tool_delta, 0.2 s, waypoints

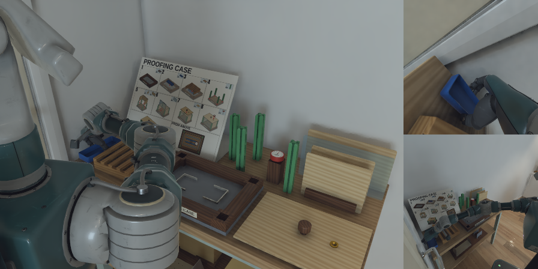R -368 643 1063, 21 91 35, -80 -5 60, 50, tips 15 14 124, 24 79 125, 7 79 125, -10 40 62, -21 39 56. Base. Camera 662, -1 49 87, 100 1 0

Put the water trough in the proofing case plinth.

R500500500500500500485t502530493i499484498m499484496r500500498l501499499 B500500500
